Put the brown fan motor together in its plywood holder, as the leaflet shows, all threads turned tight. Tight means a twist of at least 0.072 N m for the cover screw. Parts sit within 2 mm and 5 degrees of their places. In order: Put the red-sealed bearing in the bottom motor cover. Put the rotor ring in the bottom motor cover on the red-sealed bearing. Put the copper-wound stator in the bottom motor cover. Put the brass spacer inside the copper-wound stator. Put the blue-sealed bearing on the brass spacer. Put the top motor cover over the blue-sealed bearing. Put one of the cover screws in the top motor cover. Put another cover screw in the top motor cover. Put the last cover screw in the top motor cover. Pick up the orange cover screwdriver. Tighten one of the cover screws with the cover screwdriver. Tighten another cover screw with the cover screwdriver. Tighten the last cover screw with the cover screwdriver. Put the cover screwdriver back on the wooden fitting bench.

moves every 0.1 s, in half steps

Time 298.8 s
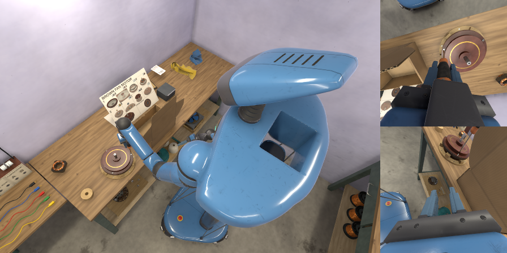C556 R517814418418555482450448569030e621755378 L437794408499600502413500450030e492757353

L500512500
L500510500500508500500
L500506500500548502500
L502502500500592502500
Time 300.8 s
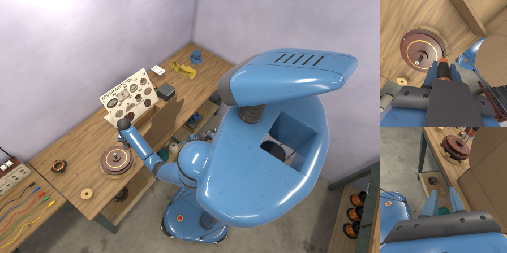C556 R517814418418555482450448569030e621755378 L437796408499600501599501487030e492757353

L500502502500618502500
L500502502500616502500
L500502500500616502500
L502502500500616502500
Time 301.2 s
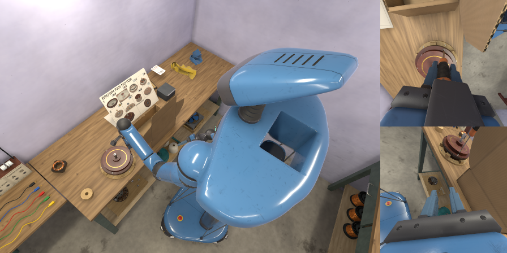C556 R517814418418555482450448569030e621755378 L437796408499600501552502415030e492757353

L502502500500616502500
L502502500500616502500
L500502500500616502500
L500502500500610500500
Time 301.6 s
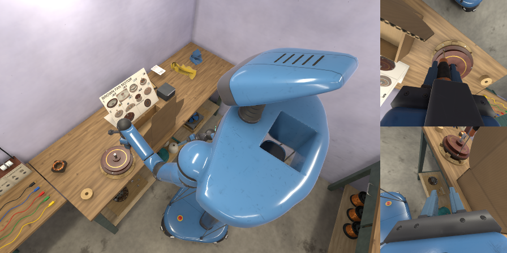C556 R517814418418555482450448569030e621755378 L437796408498600502468501405030e493757353

L500502500500568500500
hold
hold
L502502502500500500500
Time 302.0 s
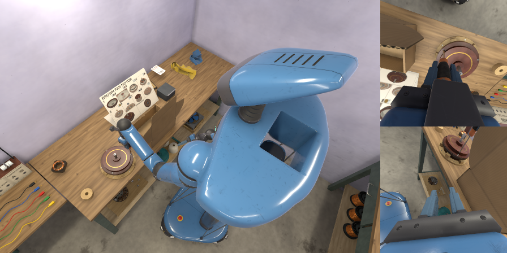C556 R517814418418555482450448569030e621755378 L437796408498600502450501414030e493757353

L502500500
L500494500502490498500
L500486500502474498500
L500486502500440498500
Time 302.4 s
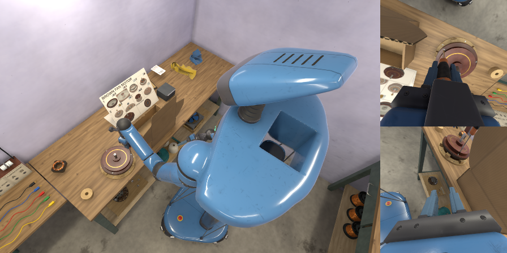C556 R517814418418555482450448569030e621755378 L437795409498600502463502407030e492757353

L502494500500406498500
L502498500500388498500
L500500500502386498500
L498498500502386498500
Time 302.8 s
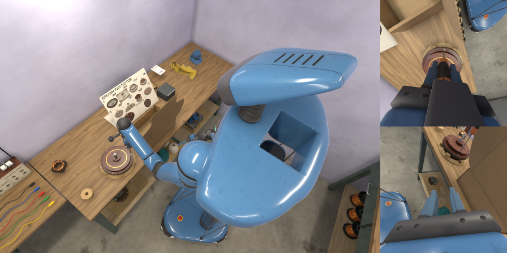C556 R517814418418555482450448569030e621755378 L437794409498600502544503410030e492757353

L500498500503386496500
L500498500501386496500
L500500500500386498500
L500500500500386498500
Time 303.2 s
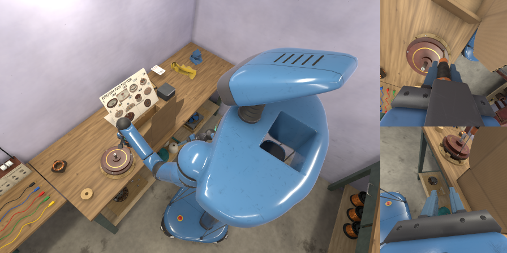C556 R517814418418555482450448569030e621755378 L437794409498600502597502476030e492757353

L500500498502386498500
L500498498502384498500
L500498500502384498500
L500498500503386496500
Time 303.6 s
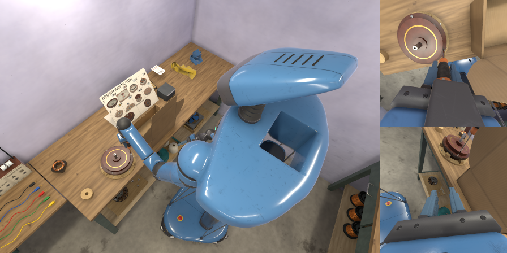C556 R517814418418555482450448569030e621755378 L437794409498600502581500559030e492757353

L500500500503386496500
L500500500500386498500
L500498500500386498500
L500498498502386498500
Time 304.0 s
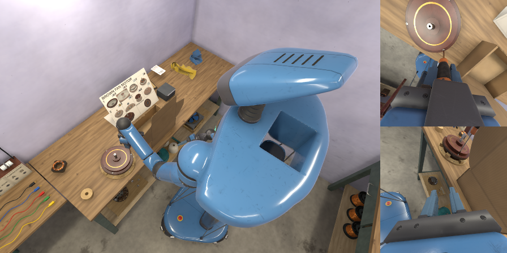C556 R517814418418555482450448569030e621755378 L437794409499600502507498600030e492757353

L500500498502386498500
L502500498502384498500
L502498500502384498500
L502498500502386498500
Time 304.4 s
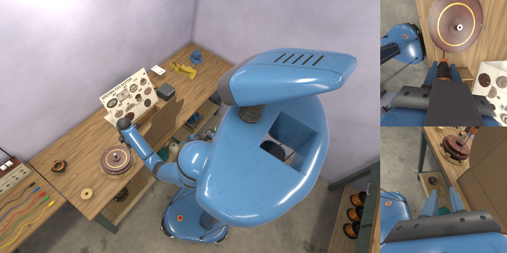C556 R517814418418555482450448569030e621755378 L437794408498600502428497569030e492757353

L500500500502394498500
L500510500500434498500
L500516500500484498500
L500512500500546500500
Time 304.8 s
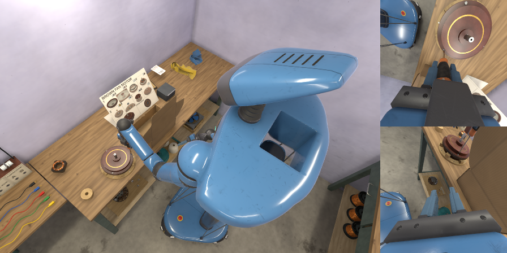C556 R517814418418555482450448569030e621755378 L437796408499600502409498542030e492757353

L500504500500594502500
L500504500500614502500
L498504500498618502500
L498504500498618502500
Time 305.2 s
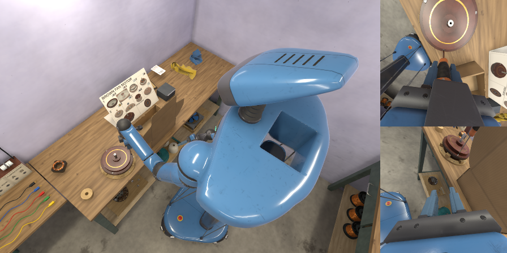C556 R517814418418555482450448569030e621755378 L437796408499600502471498596030e492757353

L500506500499618504500
L500506500499618504500
L498506502497618504500
L498506502498620502500
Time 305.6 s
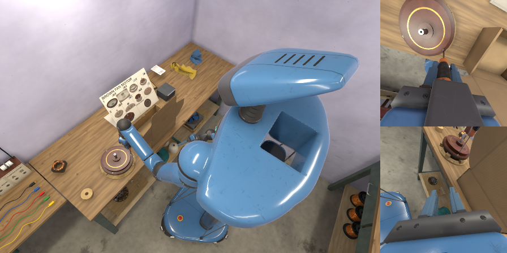C556 R517814418418555482450448569030e621755378 L437796408499600502555499583030e492757353

L498506502500620502500
L498506502500618502500
L500506502499618504500
L500506502499618504500
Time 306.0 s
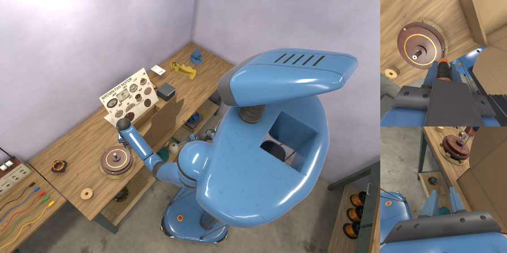C556 R517814418418555482450448569030e621755378 L437796408499600501600501510030e492757353

L500506502499618504500
L500506502500620502500
L500506502500620502500
L500506502500618502500
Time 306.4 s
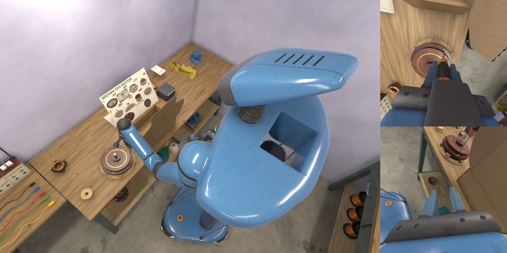C556 R517814418418555482450448569030e621755378 L437796409499600501570502429030e492757353

L500506502500618502500
L500506500500618502500
L500506500500620502500
L500506500500620502500
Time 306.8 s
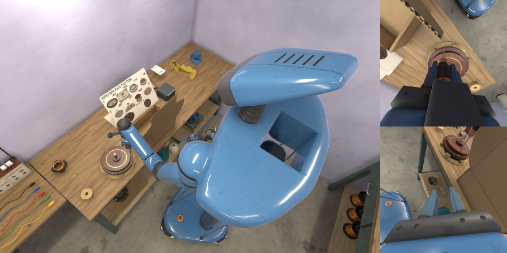C556 R517814418418555482450448569030e621755378 L437796409498600501489501401030e492757353

L500506500500610500500
L500506500500568500500
L500506500500526500500
hold
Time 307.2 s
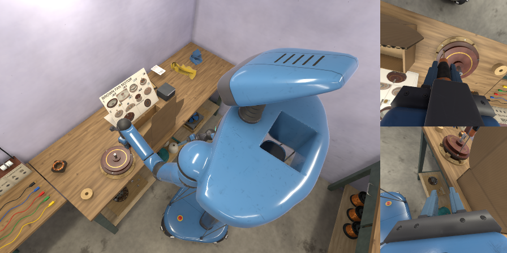C556 R517814418418555482450448569030e621755378 L437796408498600501450500414030e492757353

hold
L502496500502492500500
L500488500502476498500
L500486502502440498500
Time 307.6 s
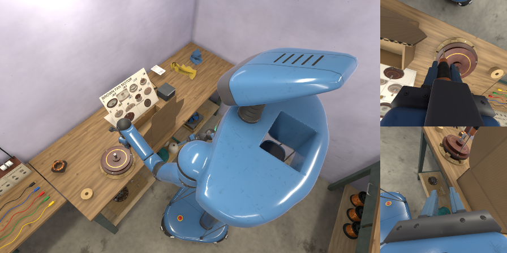C556 R517814418418555482450448569030e621755378 L437795409498600502463502407030e493757353

L500492500500404498500
L502498500501390496500
L500498500502386498500
L500500500502386498500
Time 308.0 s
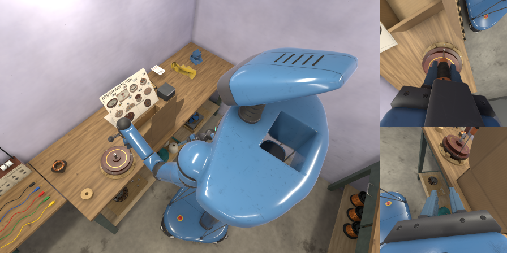C556 R517814418418555482450448569030e621755378 L437794409498600502544503410030e492757353

L500500500500386498500
L500500500501386496500
L500498500502386498500
L500498500502386498500
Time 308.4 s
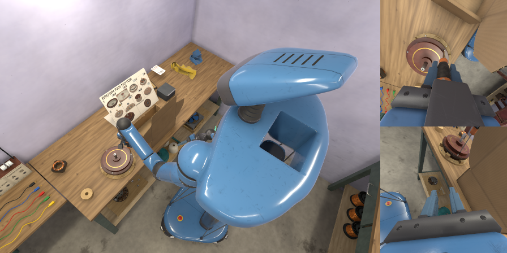C556 R517814418418555482450448569030e621755378 L437795409498600502597502476030e492757353

L500498500502386498500
L500500498503384496500
L500500498503384496500
L500500500500386498500
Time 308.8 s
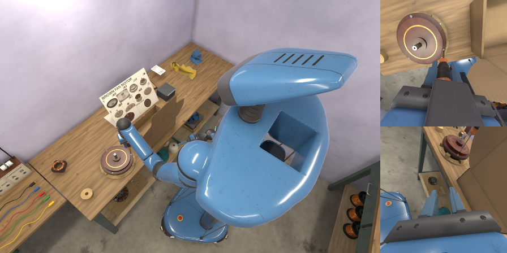C556 R517814418418555482450448569030e621755378 L437795408499600502581500559030e492757353

L500498500500386498500
L500498500502386498500
L500498498502386498500
L500500498503386496500
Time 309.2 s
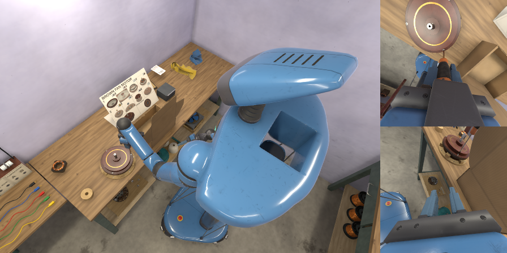C556 R517814418418555482450448569030e621755378 L437795408498600502507498600030e492757353

L500500500503386496500
L500498500502384498500
L502498500502384498500
L502500500502386498500
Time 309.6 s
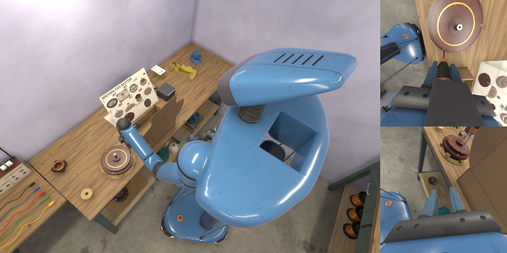C556 R517814418418555482450448569030e621755378 L437795408498600502428497569030e492757353

L502500500500394498500
L500508500500434498500
L500516500500484500500
L500514498500546500500
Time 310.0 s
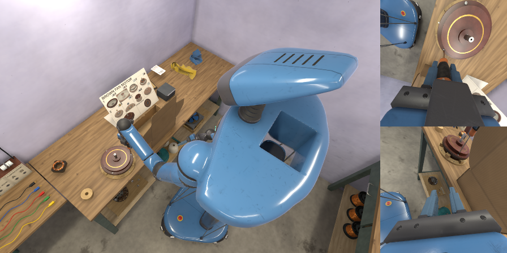C556 R517814418418555482450448569030e621755378 L437796408498600502409498542030e492757353

L500508500500594502500
L498506500498614502500
L498506500498618502500
L498506500500618502500
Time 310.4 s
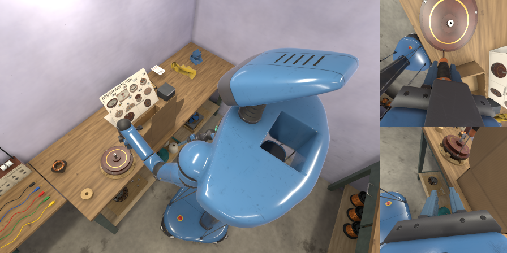C556 R517814418418555482450448569030e621755378 L437796408499600502471498596030e492757353

L498506500499618504500
L500506502499618504500
L498506502499618504500
L498506502499618504500
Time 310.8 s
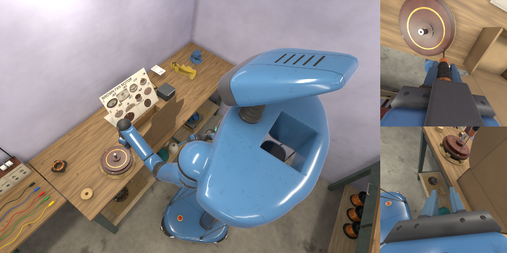C556 R517814418418555482450448569030e621755378 L437796408499600502555499583030e492757353

L498506502500620502500
L498506502499620504500
L500506502499618504500
L499506504499618504500
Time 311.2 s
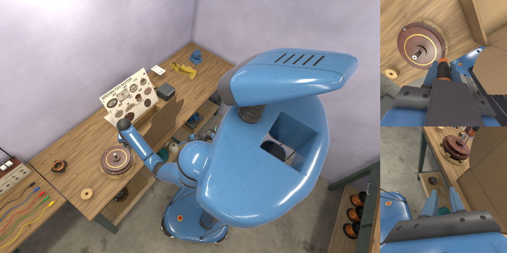C556 R517814418418555482450448569030e621755378 L437796408499600501600501509030e492757353

L499506504500618502500
L500506502500618502500
L500506502500620502500
L500506502500618502500
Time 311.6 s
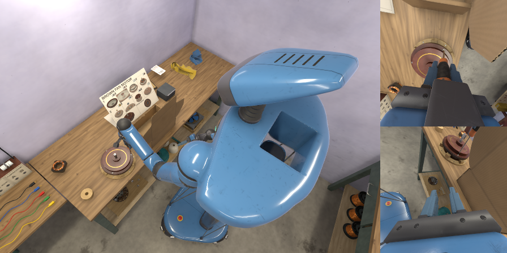C556 R517814418418555482450448569030e621755378 L437796409499600501570502429030e492757353

L500506502500618502500
L500506500502620502500
L500506500502620502500
L500506502500618502500
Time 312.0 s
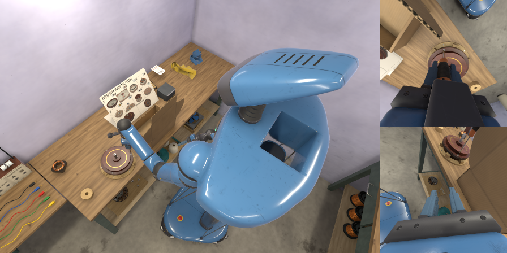C556 R517814418418555482450448569030e621755378 L437797408498600502489501401030e493757353

L502506502500610502500
L500506502500570500500
hold
L500506500
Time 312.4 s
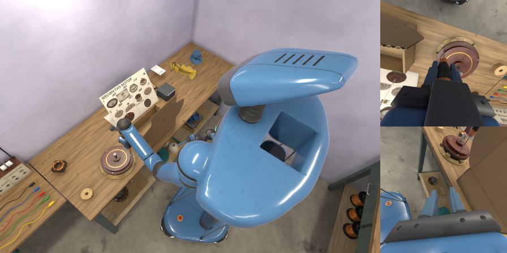C556 R517814418418555482450448569030e621755378 L437797409498600501450500413030e492757353

hold
hold
L502496500502492500500
L502488500502478498500
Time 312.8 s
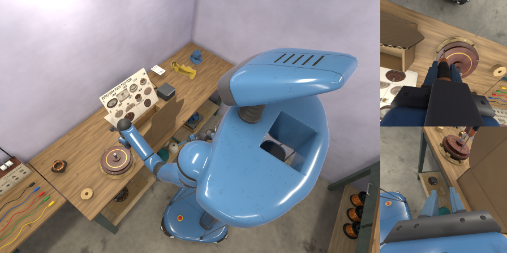C556 R517814418418555482450448569030e621755378 L437796408498600502454501411030e493758353

L500488502502442498500
L498494502500404498500
L500498500500388498500
L500498500502386498500
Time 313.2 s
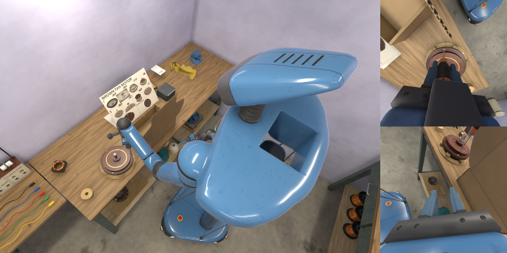C556 R517814418418555482450448569030e621755378 L437795409498600502523502403030e492757353

L500498500502386498500
L500498500503386496500
L500500500501386496500
L500500500500386498500
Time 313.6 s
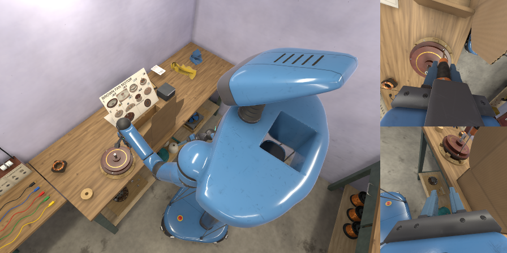C556 R517814418418555482450448569030e621755378 L437795409499600502589502455030e492757353

L500498500502386498500
L500498498502386498500
L500500498501384496500
L500500500501384496500
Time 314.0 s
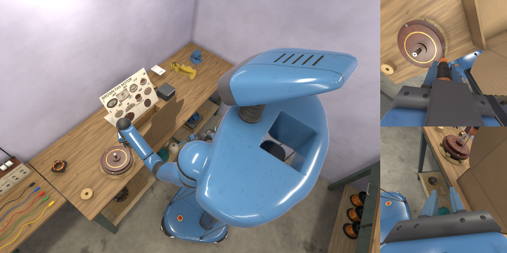C556 R517814418418555482450448569030e621755378 L437795409499600502592500540030e492757353

L500498500502386498500
L500498498502386498500
L500500498502386498500
L500500500500386498500
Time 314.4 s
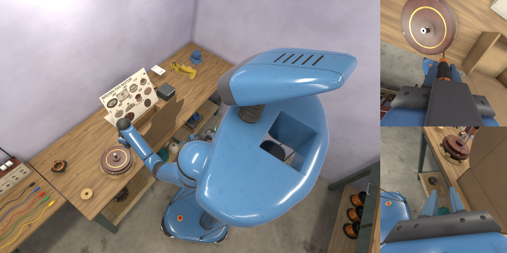C556 R517814418418555482450448569030e621755378 L437795408498600502528499596030e492757353

L502498500500386498500
L502498500502386498500
L500500500502386498500
L500500500502384498500
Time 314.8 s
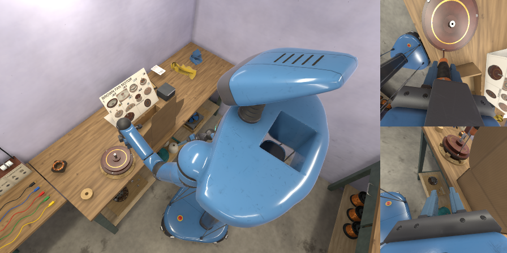C556 R517814418418555482450448569030e621755378 L437795409499600502445498583030e492757353

L500498500502384498500
L502500498502394498500
L500508498502434498500
L500516500500486500500
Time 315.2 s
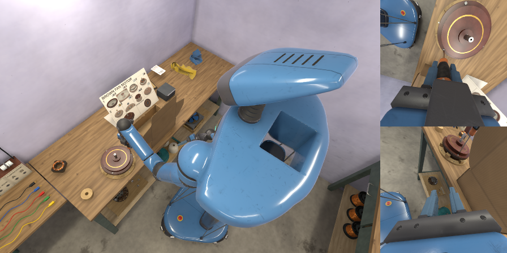C556 R517814418418555482450448569030e621755378 L437796408499600502407498536030e493757352

L500512500500546502500
L500508500500592502500
L500506500498612502500
L498508500498618502500
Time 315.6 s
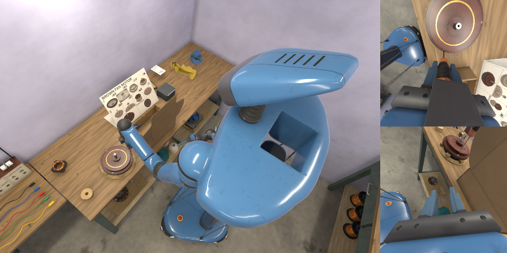C556 R517814418418555482450448569030e621755378 L437797408498600502450497587030e493757352

L498508500498620502500
L498508500498620502500
L498508502500618502500
L498508502499618504500
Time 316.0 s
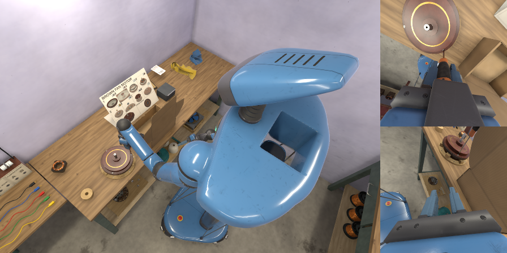C556 R517814418418555482450448569030e621755378 L437797408499600502536499593030e492757353

L500508502499618504500
L500508502499618504500
L498508502499620504500
L498508502500620502500
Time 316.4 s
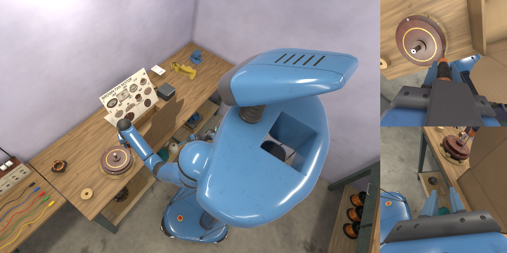C556 R517814418418555482450448569030e621755378 L437797408499600502595501531030e492757353

L498508502500618502500
L500508502499618504500
L500508502499620504500
L500508502499620504500
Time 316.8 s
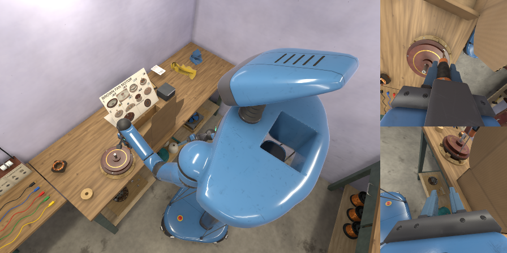C556 R517814418418555482450448569030e621755378 L437797409499600501584502446030e492757353

L500508502500618502500
L500508502500618502500
L500508502500618502500
L500508502502618502500
